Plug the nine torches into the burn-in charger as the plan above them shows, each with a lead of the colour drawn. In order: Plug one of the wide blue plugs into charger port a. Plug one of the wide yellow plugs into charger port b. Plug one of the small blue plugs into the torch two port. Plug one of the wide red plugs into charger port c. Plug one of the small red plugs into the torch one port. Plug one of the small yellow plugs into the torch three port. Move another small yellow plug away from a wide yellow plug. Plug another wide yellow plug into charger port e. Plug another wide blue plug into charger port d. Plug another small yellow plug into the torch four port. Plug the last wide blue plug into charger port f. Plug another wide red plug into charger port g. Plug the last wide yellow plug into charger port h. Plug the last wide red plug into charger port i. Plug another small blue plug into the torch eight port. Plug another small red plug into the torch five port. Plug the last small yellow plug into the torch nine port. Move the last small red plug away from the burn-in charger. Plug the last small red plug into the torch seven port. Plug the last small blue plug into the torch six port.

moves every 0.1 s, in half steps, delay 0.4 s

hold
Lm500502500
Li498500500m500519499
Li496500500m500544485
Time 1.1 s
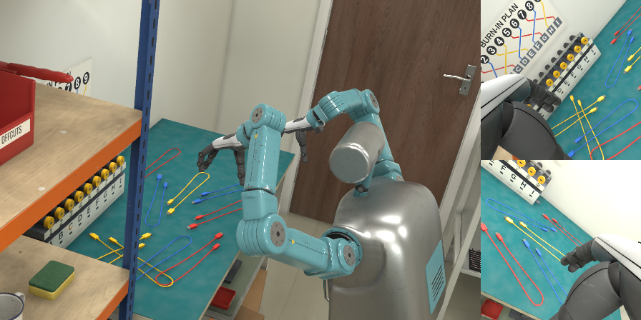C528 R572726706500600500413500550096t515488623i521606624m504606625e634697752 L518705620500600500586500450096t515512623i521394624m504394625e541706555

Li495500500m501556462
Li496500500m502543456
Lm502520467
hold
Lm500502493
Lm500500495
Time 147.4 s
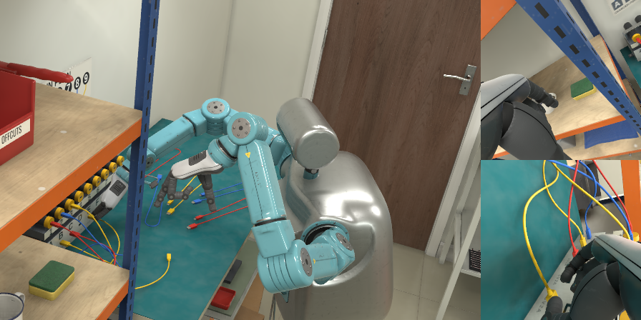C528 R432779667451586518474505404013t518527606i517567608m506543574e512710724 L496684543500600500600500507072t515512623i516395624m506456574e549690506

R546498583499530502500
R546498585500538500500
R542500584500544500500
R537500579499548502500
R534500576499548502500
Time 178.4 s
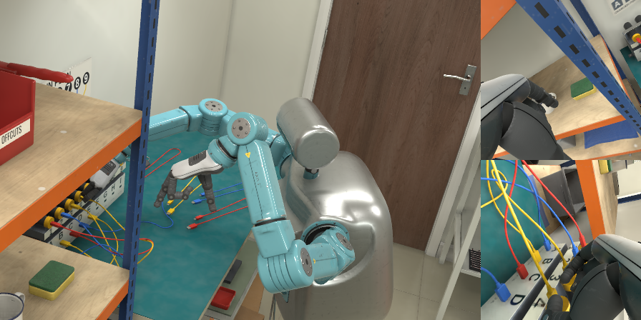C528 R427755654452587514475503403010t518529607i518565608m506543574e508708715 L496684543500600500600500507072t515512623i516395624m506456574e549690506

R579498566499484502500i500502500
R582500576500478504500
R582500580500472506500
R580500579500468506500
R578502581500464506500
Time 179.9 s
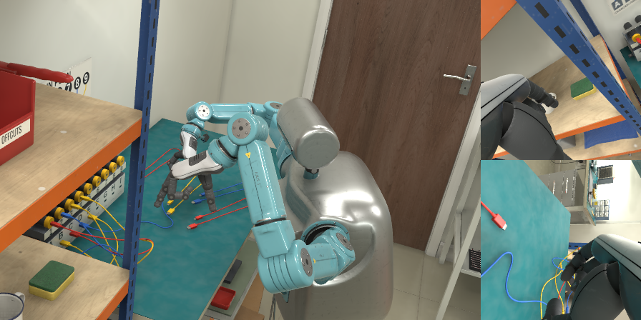C528 R484755701441577475539501408016t517525607i517569608m506544574e563720759 L496684543500600500600500507072t515512623i516395624m506456574e549690506

R547576545499484502500
R534570533499490502500
R527560524
R519544516
R511528511
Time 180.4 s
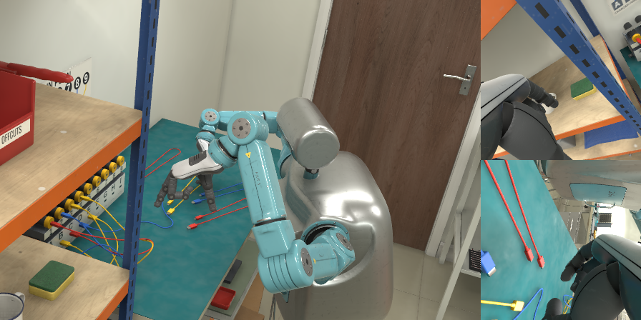C528 R500770717446573458561500421016t517525607i517569608m506544574e578725760 L496684543500600500600500507072t515512623i516395624m506456574e549690506

R505514504
R502504501
hold
hold
hold
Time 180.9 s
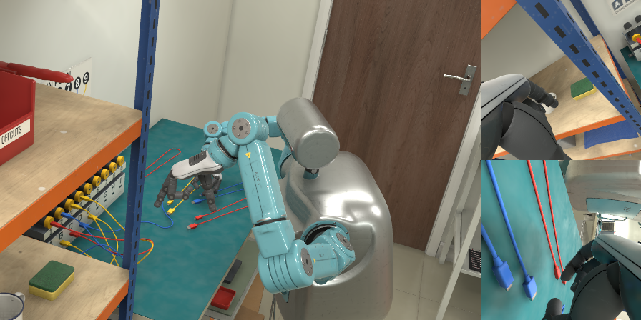C528 R506782722447573457563500423016t517525607i517569608m506544574e581726760 L496684543500600500600500507072t515512623i516395624m506456574e549690506

R500510500
R498522499
R498534499
R500540500
R500534500
R500522500
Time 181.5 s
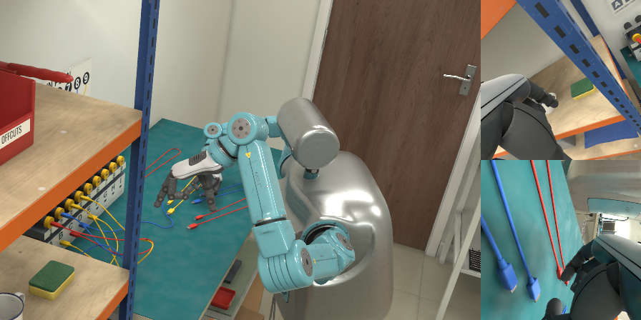C528 R506783722447573457563500423016t517525607i517569608m506544574e581726760 L496684543500600500600500507072t515512623i516395624m506456574e549690506

R500512500
R500504500
hold
Rt501503500i500497500
Rt500505500i500495500
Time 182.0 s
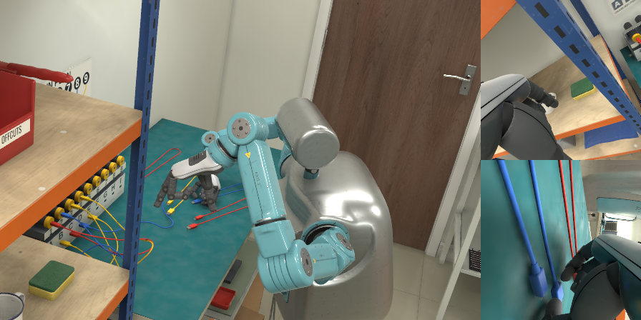C528 R506791722447573457563500423016t517525607i517569608m506544574e578726760 L496684543500600500600500507072t515512623i516395624m506456574e549690506

Rt501505500
Ri501495500
Ri501495500
Ri501495500
Rt500502500i500495500
Rt500503500i500495500
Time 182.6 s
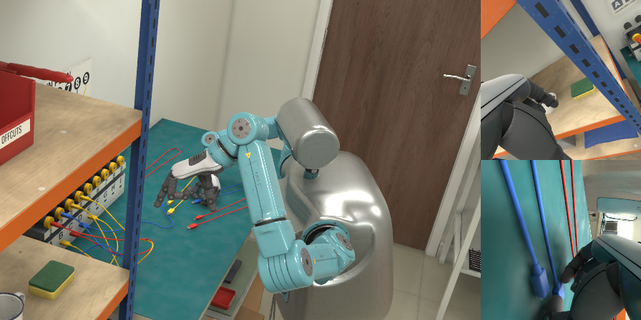C528 R506791722447573457563500423010t517529607i517565608m506544574e577726760 L496684543500600500600500507072t515512623i516395624m506456574e549690506

Rt500504500i500497500
Rt501506497i502493496m500500499
Rt502513493i503487492m500500497
Rt502518489i504481487
Ri503482488m500500497
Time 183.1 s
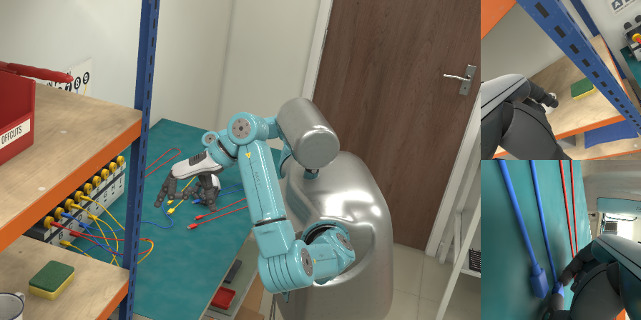C528 R506791722447573457563500423005t517532607i518560608m506544574e578726760 L496684543500600500600500507072t515512623i516395624m506456574e549690506

Rt502519489i502480487m500500497
Rm500500497
Rm500500497
Rm500500497
hold
